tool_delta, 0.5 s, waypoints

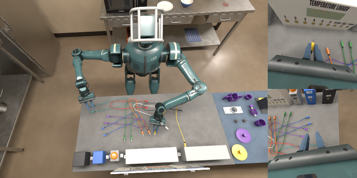R -346 982 332, 20 77 -61, -95 0 -30, 23. L 139 1077 178, -12 75 -64, -99 -2 15, 11. Base. Camera 1159, -2 89 45, 100 2 0

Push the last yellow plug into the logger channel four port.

R500500500500500500500 L537497565516502481489 B500500500
